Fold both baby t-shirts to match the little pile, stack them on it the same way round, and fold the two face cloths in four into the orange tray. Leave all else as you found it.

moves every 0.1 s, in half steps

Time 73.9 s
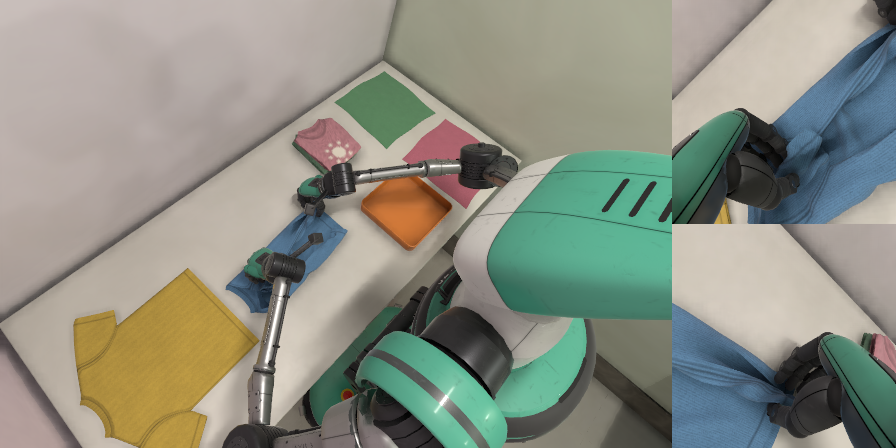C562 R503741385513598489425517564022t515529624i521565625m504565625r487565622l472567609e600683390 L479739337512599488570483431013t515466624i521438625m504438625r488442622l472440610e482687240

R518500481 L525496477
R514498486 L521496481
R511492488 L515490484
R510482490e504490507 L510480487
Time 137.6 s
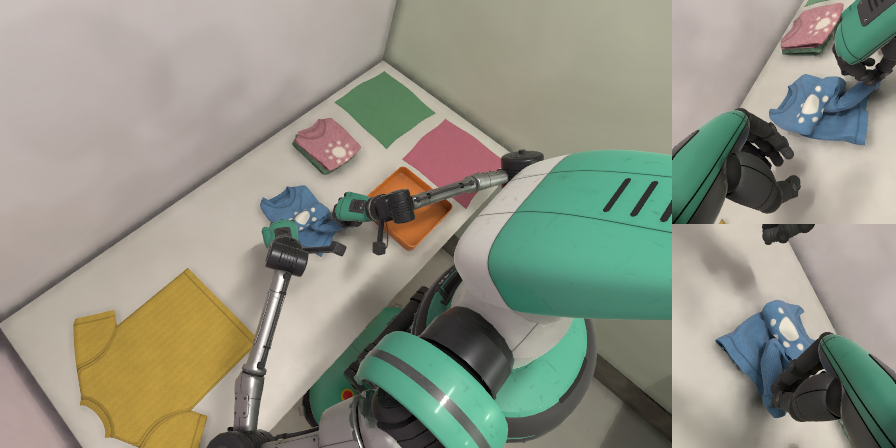C562 R524730371500599514404496529000t514541625i520552626m504552626r487547622l473549610e627685388 L489716345500600500518500402020t515470624i521435625m504435625r488435621l472432609e476680238

R512496511468498510500 L526534525
R512498511466500512500 L527534524
R512498511468502510500 L527532524
R510498510469502509500 L527530524
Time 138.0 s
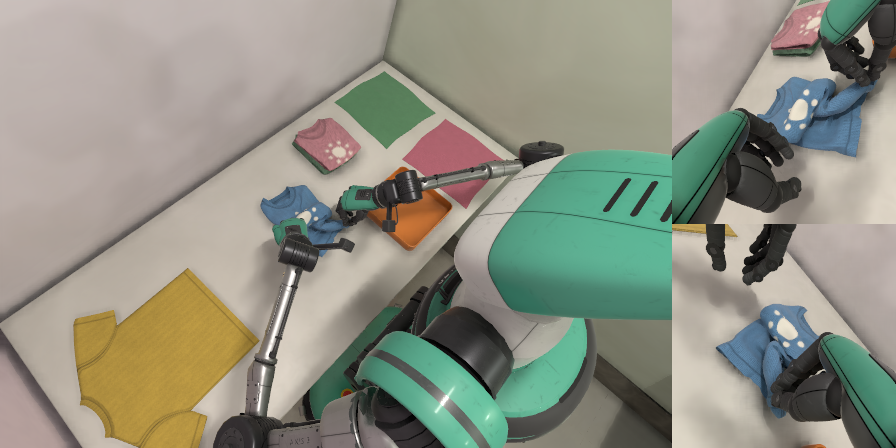C562 R526730372494599492404497529000t514541625i520552626m504552626r487547622l473549610e635679390 L494723351500600500518500402021t515471625i521435625m504435626r488435621l472432609e479685244

R509500508470502508500 L527530524
R509502508472504509500 L529532522
R509504506473504508500 L530530521
R509506506473504508500 L530530521
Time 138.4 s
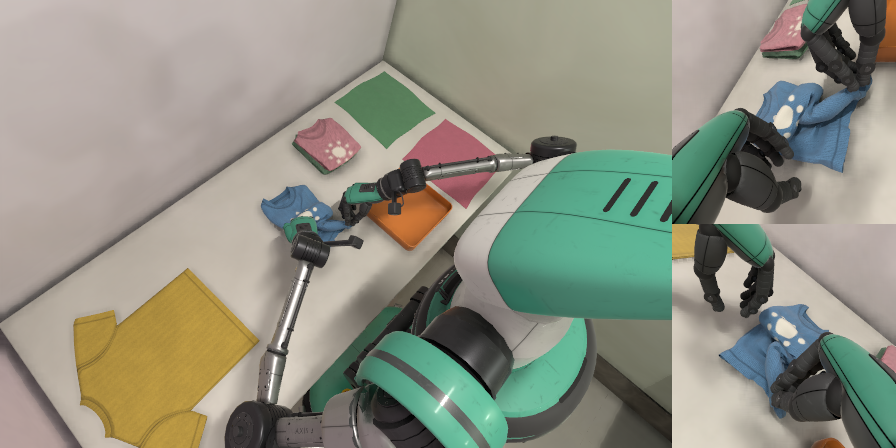C562 R528731373489595472405498532000t514541625i520552626m504552626r487547622l473549610e640675390 L500729355500600500518500402021t515471625i521435625m504435626r488435621l472432609e482689249

R507504507473504508500 L529528519
R506506506476504507500 L527524518
R504504504482502505500m500493496 L523518514
R501504501486502503500 L516514510
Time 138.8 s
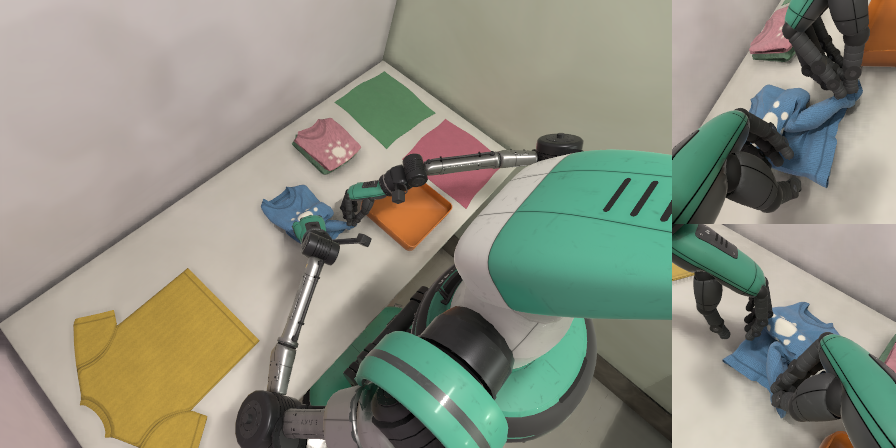C562 R529732373485589458406500534000t514542625i520548625m504553627r487547622l473549610e643672391 L505734359500600500518500402021t515471625i521435625m504435626r488435621l472432609e486693253

R501502501 L509508506
hold
Rt504522491
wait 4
L504506499
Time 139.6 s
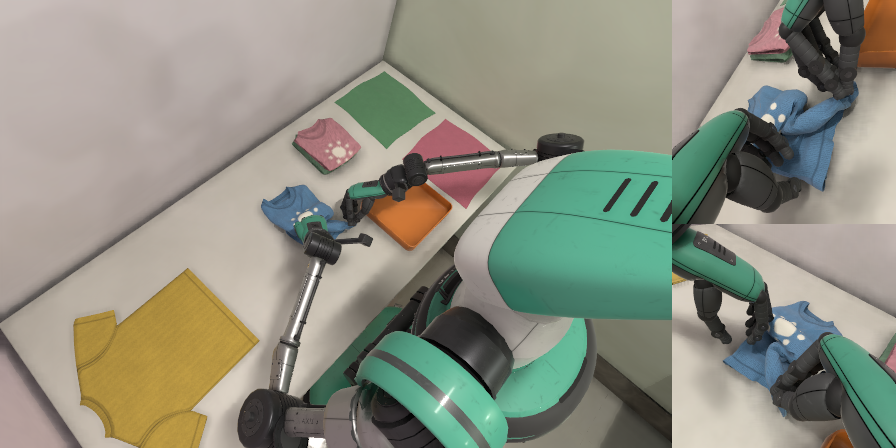C562 R529732373484589456406500534000t513542625i520548625m504553626r487547622l473549610e643672391 L505735359500600500518500402021t515471625i521435625m504435626r488435621l472432609e486693254

L507514498
L508518500
L508518500
L508518500
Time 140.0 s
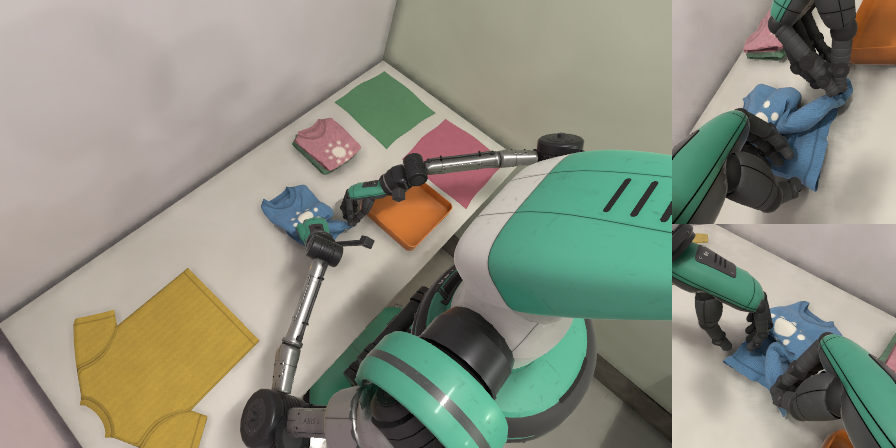C562 R529732373484589456406500534000t513542625i520548625m504553626r487547622l473549610e643672391 L507738359500600500518500402021t515471625i521435625m504435626r488435621l472432609e488695254

L507518498
L507518498
L507516498
L506510500
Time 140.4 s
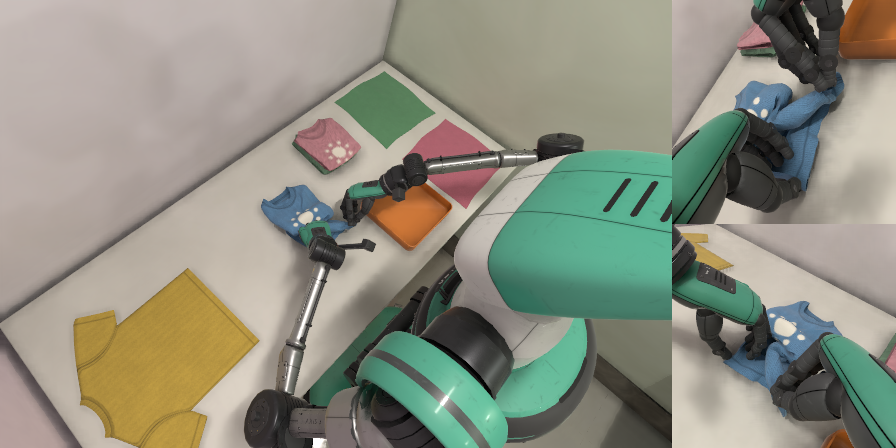C562 R529732373484589456406500534000t513542625i520548625m504553626r487547622l473549610e643672391 L508741359500600500518500402021t515471625i521435625m504435626r488435621l472432609e489696253

hold
L500500500
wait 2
L500502500
L500504500
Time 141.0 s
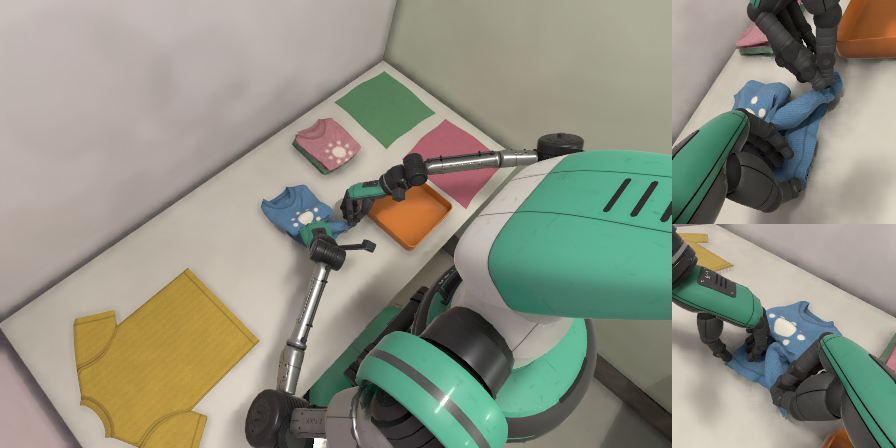C562 R529732373484589456406500534000t513542625i520548625m504553626r487547622l473549610e643672391 L508742359500600500518500402021t515471625i521435625m504435626r488435621l472432609e489696253

L500506500
L500506500
L501508499
Lm500499500
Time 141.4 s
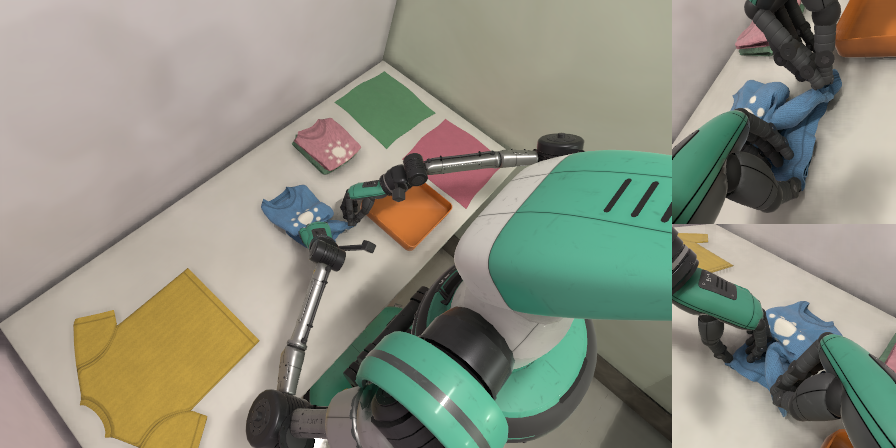C562 R529732373484589456406500534000t513542625i520548625m504553626r487547622l473549610e643672391 L508743360500600500518500402020t515471625i521436625m504436625r488435621l472432609e490696253

hold
hold
Lm500498501
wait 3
Li500499501m500498501
hold
hold
L499508499t500494500i500505500m500504501r500504500l501505500
Li500506500
Lt500494500i500506500m500505500r500504500l500505500
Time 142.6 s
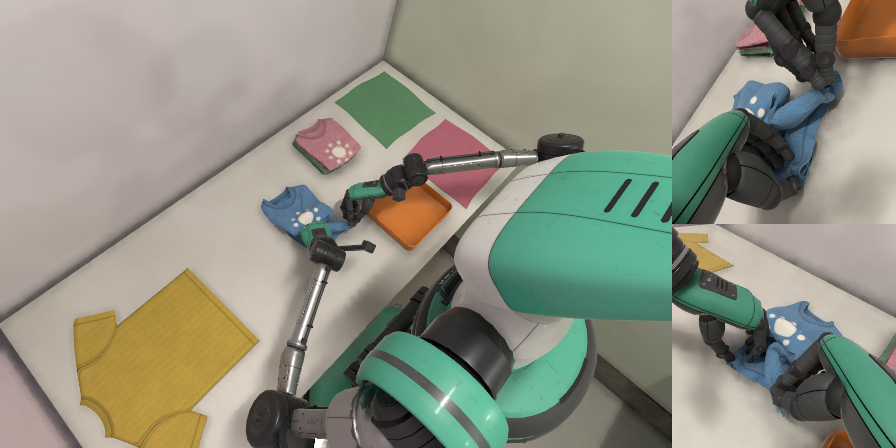C562 R529732373484589456406500534000t513542625i520548625m504553626r487547622l473549610e643672391 L508743360500600501518501402014t515467625i521439626m504439625r488438621l473436609e490696253

L501506496t500494500i500506500m500505500r500504500l500505500
Lt500494500i500506500m500505500r500504500l500505500
L500508497t500494499i500507499m500505500r500504500l500505500
Lt500494499i500507499m500505500r500504500l500505500
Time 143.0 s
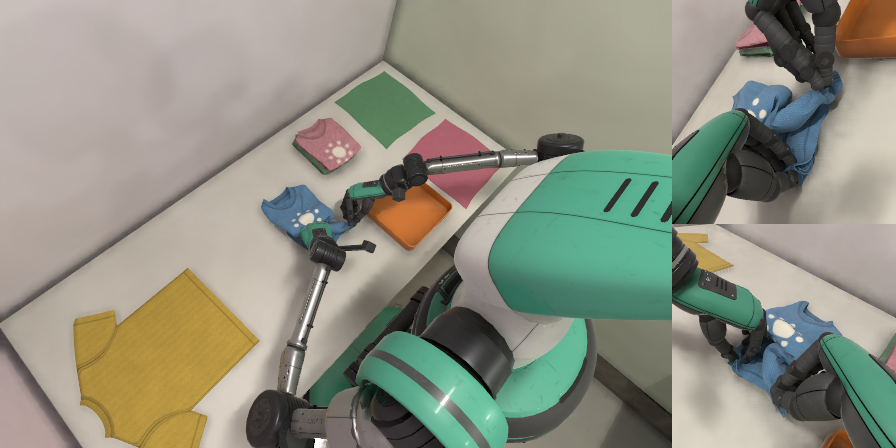C562 R529732373484589456406500534000t513542625i520548625m504553626r487547622l473549610e643672391 L508743360500600501518501402002t515462625i521445626m504445625r488443621l472442609e490696253

Lt500493499i500507499m500505500r500504500l500505500
Li500501499m500505500r500504500l500505500
Lt500495500i500501499m500505500r500504500l500505500
Lt500496499i500503499m500501500r500505500l500505500
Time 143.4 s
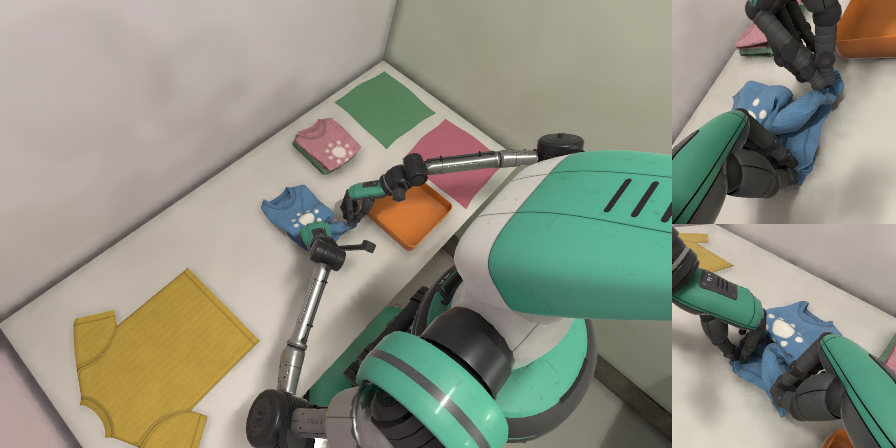C562 R529732373484589456406500534000t513542625i520548625m504553627r487547622l473549610e643672391 L508743360500600501518501402000t515461626i521448626m504450626r488447621l472448609e490696253

L500506497t501488496i499508497m500502499r500506500
Lt502479492i499512495m500504497
Lt503474489i498514494m500506497
L500506497t503475490
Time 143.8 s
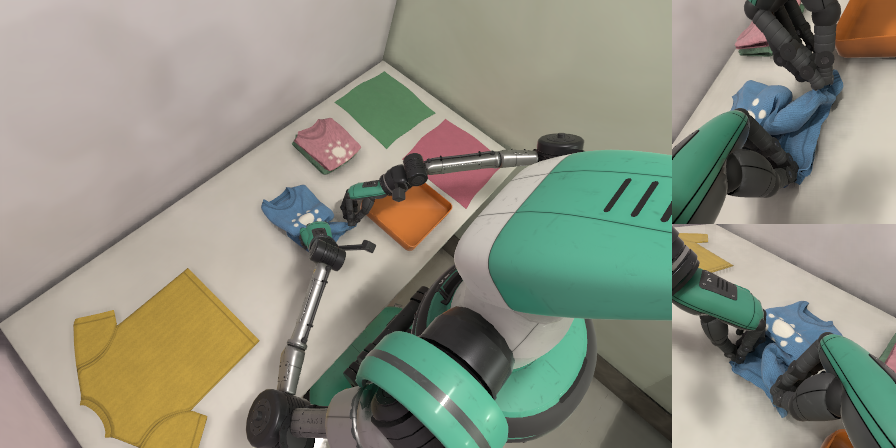C562 R529732373484589456406500534000t513542625i520548625m504553627r487547622l473549610e643672391 L508743360500600500518500402000t514459625i520455624m503450625r488453621l472451609e490696253

L500506497
hold
hold
Li502510496
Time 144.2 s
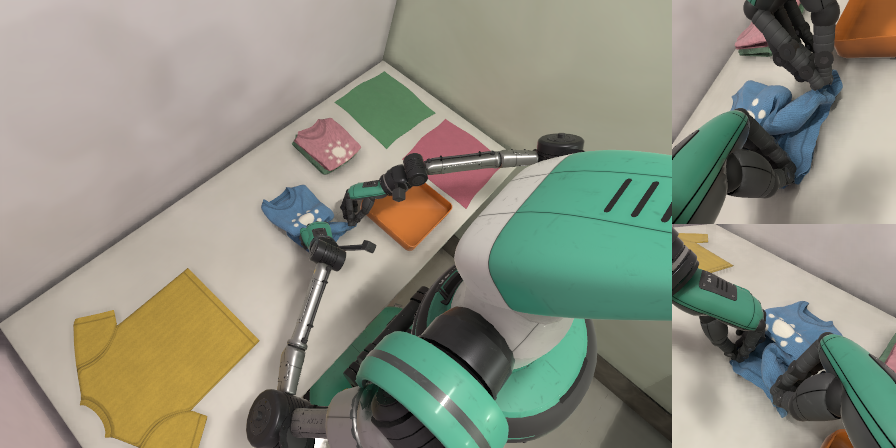C562 R529732373484589456406500534000t513542625i520548625m504553627r487547622l473549610e643672391 L509743360500600500518500402000t511459625i518453624m503450625r488453621l472451609e490696253

L499508499
hold
L500506497
L500506497
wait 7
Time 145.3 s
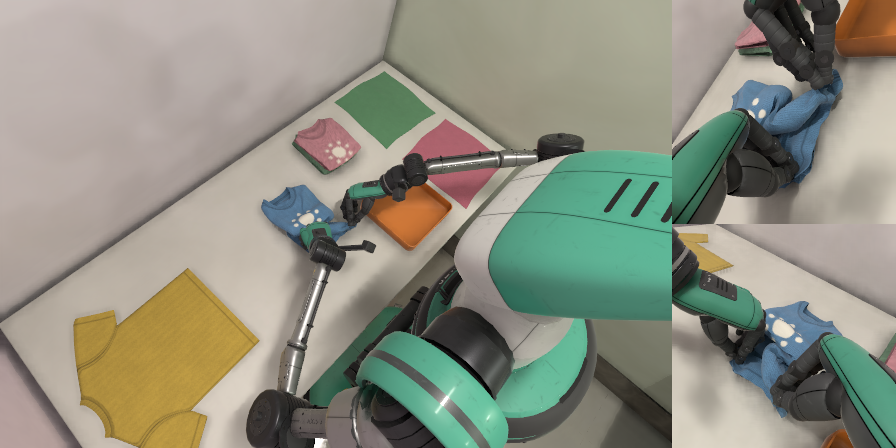C562 R529732373484589456406500534000t513542625i520548625m504553627r487547622l473549610e643672391 L508743360500600500518500402000t512456624i522454624m503451625r488453621l472451609e490696253

R499496501e499492504 L499498496
R499494501 L498490493
R499490501 L496478490
R500488500 L496468490
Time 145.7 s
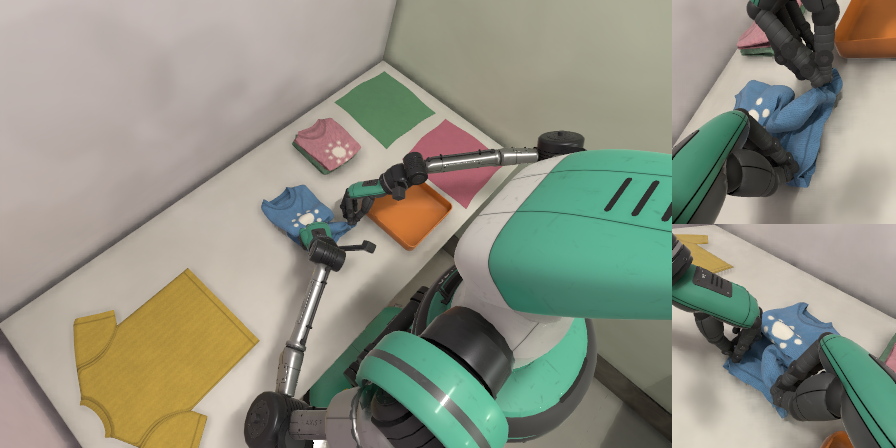C562 R529731373484588456406500534000t513542625i520548625m504553627r487547622l473549610e643671391 L508740358500600500518500402000t512456624i522454624m503451625r488453621l472451609e489695252

R499480501 L494460492
R499478501 L496456490
R499476501499498501500 L494454489
R497474500 L494454489501500499500
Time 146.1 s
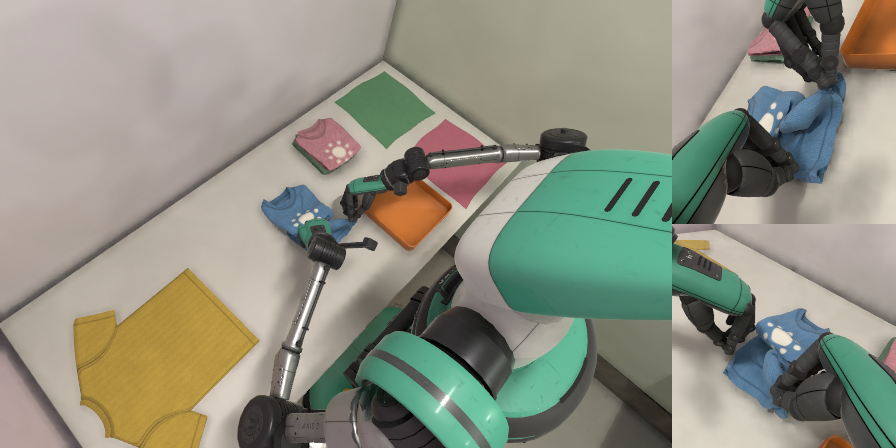C562 R528726374484588456406500534000t513542625i520548625m504553627r487547622l473549610e643669392 L507731356500600500518500402000t512456624i522454624m503451625r488453621l472451609e487693251

R497472500500498503500 L493454490503500497500t503501500i499496501m501499500r500496500l500497500
R497470500500498506500 L496454490504500493500l500496500
R496466501500498506500 L496454490504500493500t503500500
R494462500500498506500 L496454490506500491500t503492498i500500499m500501500
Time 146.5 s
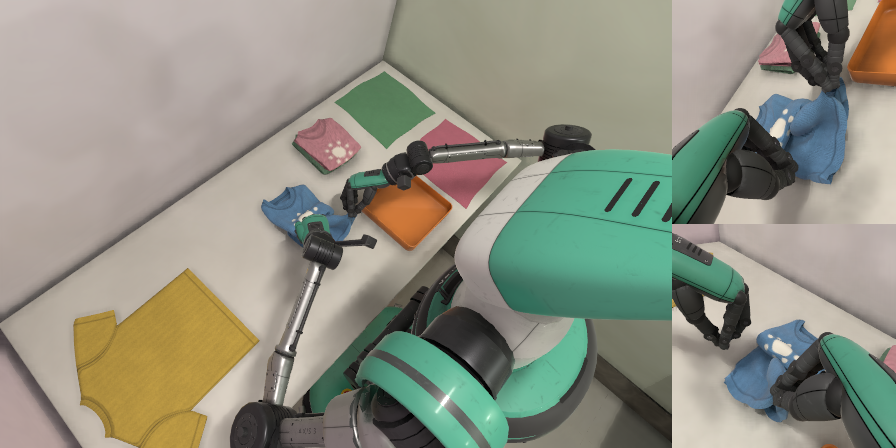C562 R528720374482588456405497532000t513542625i520548625m504553627r487547622l473549610e644667393 L506722354504600504518503402000t512460625i520453625m504449625r488449621l472448609e484691249

R494460497499498507500 L493454490507500493500t503492498
R496460499499498507500 L496454490507502493500t503496499i501497501
R496458499499498504500 L496456490506502494500t503498499i501496501m500501499
R496458499500496506500 L497454492504500493500
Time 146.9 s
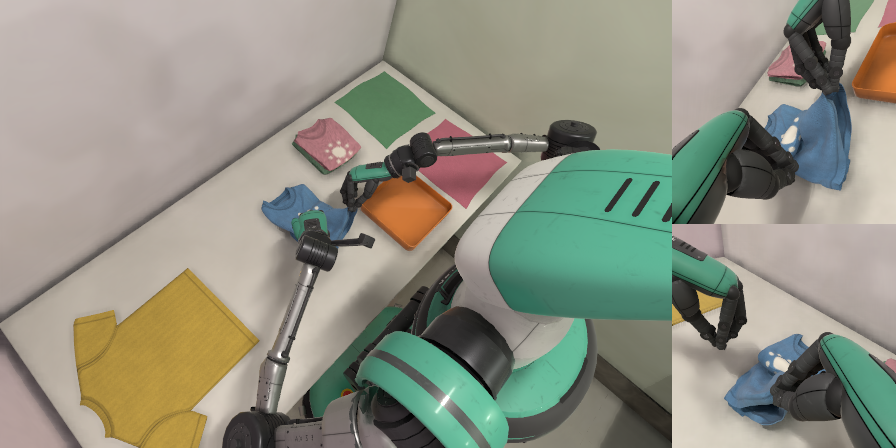C562 R527711373479587455405493531000t513543625i520548625m504553627r487547622l473549610e645664393 L505713352509599508518507402000t512459624i521452625m503450625r488449621l472447609e482688246

R497458497499496507500 L497454492504500493500
R497456497499498507500 L497454492506500494500t502497499
R499456496499498507500 L498454490507500496500t502496499
R500456494500498506500 L498454490508500497500
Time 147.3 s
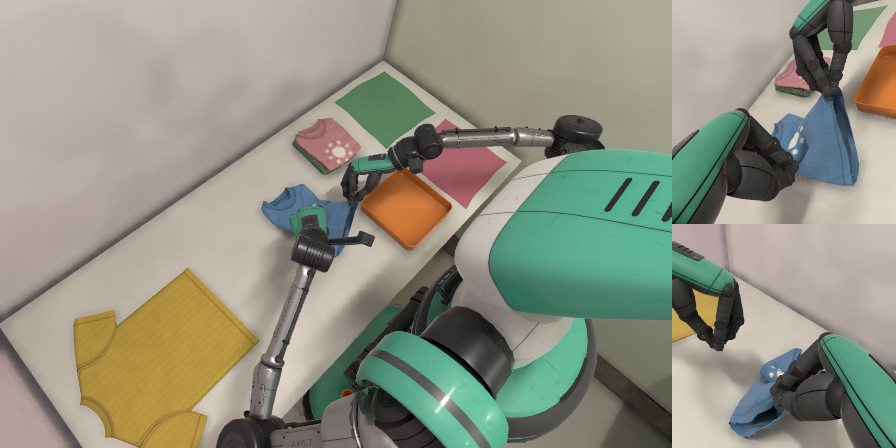C562 R526703373476585454405489529000t513543625i520548625m504554627r487547622l473549610e646662394 L505703351512598513518510402000t512459624i521452625m503450625r488449621l472447609e480686244

R503456491499498507500 L500454492507500498500
R503454491499498507500 L501454490507502498500
R503456491499498507500 L501458490507500498500
R503460491500498506500 L501462493t502497499
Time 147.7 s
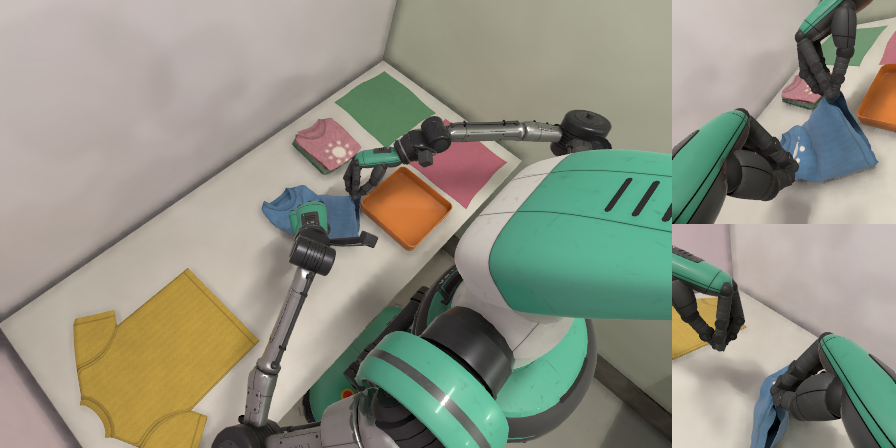C562 R527694371472584453405484528000t513543625i520548625m504554627r487547622l473549610e648658394 L505694349513598518518515403000t512459624i521452625m503449625r488449621l472447609e478683242

R503468494500500506500 L501470496504500499500
R503476494 L501476496
R503486497 L501488496
Lt502496499
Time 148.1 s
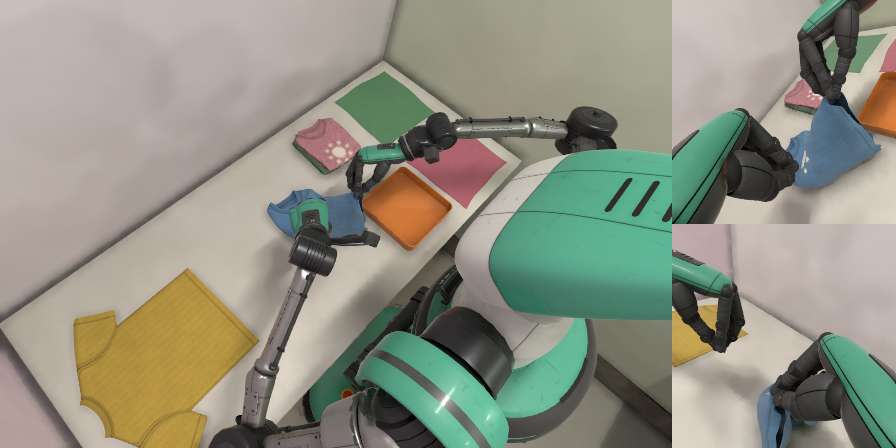C562 R527689370471583453406483528000t512543625i520548625m504554627r487547622l473549610e649655394 L506690348514597519518517403000t512459624i521452625m503449625r488449621l472447609e478682242

hold
Li501497501
Lt502497499
hold
Li501497500
Lt501497499m501501500
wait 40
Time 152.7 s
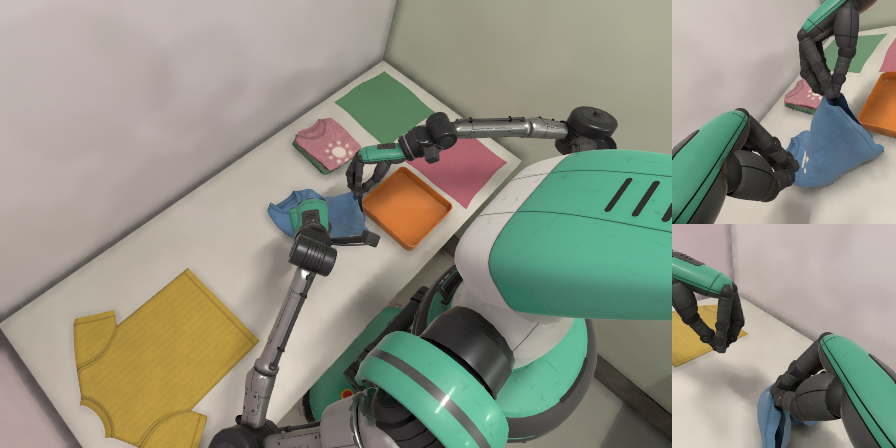C562 R527690370471583453406483528000t512543624i520548625m504554627r487547622l473549610e649655394 L506690348514597519518517403000t512459624i522452625m504449626r488449621l472447609e478682242

R488498486 L489498495
R477500469503500500500 L476498491
R467500454504500499500 L463500484497500500500e488476469
R462502444506500497500 L453502480
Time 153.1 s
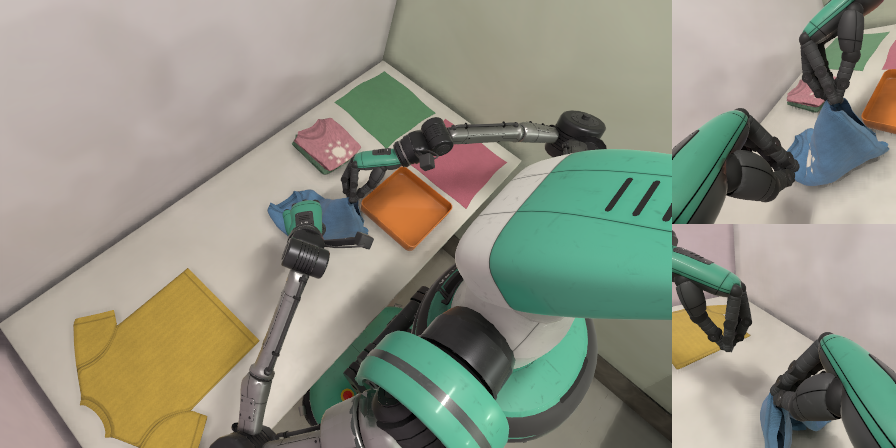C562 R523690365471584454406482528000t512543624i520548625m504554627r487547622l473549610e644661395 L502690346514597519518516403000t512459624i522452625m504449626r488449621l472447609e477680238

R458502437507500496500 L446502478497500500500
R458504437507502496500 L444504477496500501500
R462506438507502496500e427546504 L443506478496500501500
R466508443507500496500e431538500 L446506481496500501500
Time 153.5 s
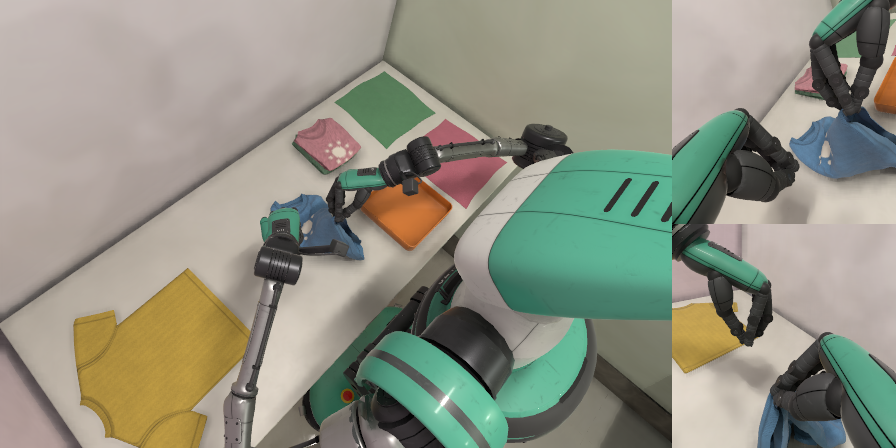C562 R515691353473587459405484528000t512543624i520548625m504554627r487547622l473549610e630672396 L490691341513598516518514403000t512459624i522452625m504449626r488449621l472447609e475674230

R474508450507500496500 L449508484
R478508457508502497500 L450506488497500500500
R487510462508502497500 L452510490496500501500
R492510468507500496500 L456508494496500501500
